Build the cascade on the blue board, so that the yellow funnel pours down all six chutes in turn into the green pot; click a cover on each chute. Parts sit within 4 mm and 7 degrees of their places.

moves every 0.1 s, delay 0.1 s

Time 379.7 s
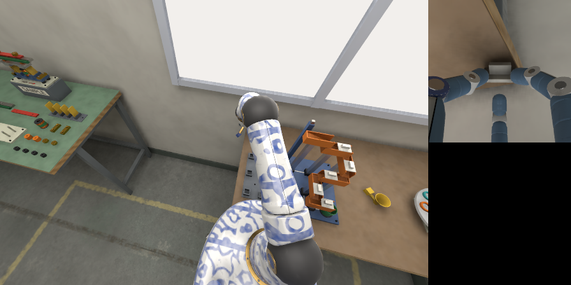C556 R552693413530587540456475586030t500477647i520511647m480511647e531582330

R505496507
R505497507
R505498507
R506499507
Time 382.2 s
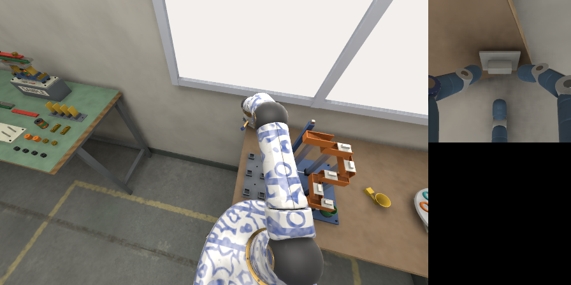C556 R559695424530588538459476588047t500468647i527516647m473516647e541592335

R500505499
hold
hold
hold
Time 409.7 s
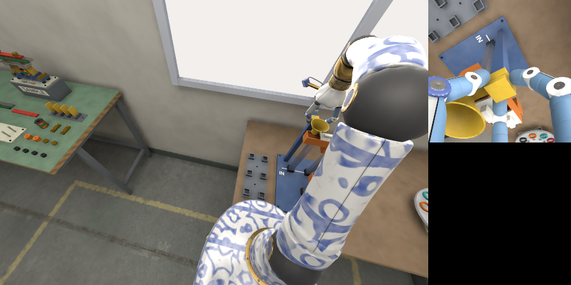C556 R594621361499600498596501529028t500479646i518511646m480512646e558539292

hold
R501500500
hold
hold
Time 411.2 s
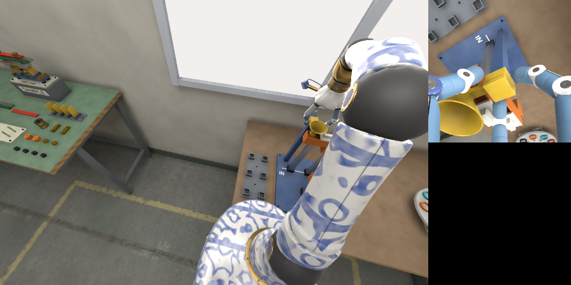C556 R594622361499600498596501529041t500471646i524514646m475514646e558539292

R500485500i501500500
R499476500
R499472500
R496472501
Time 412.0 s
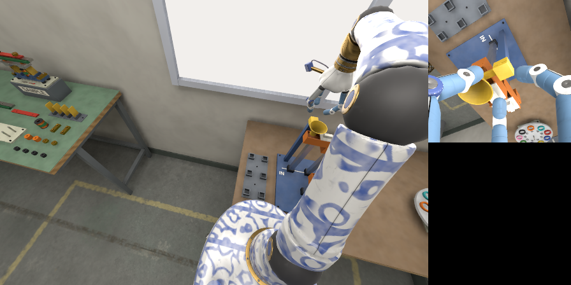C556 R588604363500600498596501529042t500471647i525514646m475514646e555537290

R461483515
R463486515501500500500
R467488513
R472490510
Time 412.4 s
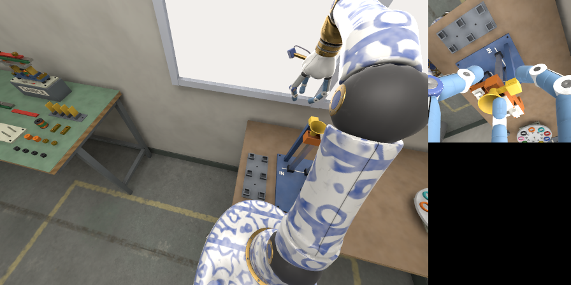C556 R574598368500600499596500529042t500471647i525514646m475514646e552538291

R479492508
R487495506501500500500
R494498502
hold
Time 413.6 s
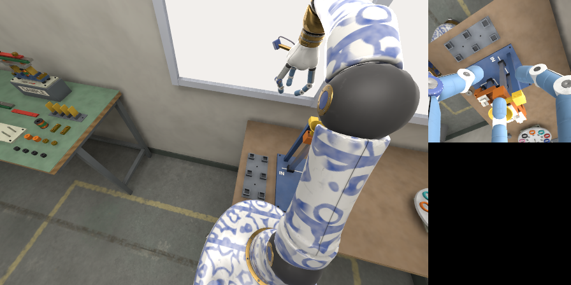C556 R564594372500600500596500529042t500471647i525514646m475514646e549538292

done
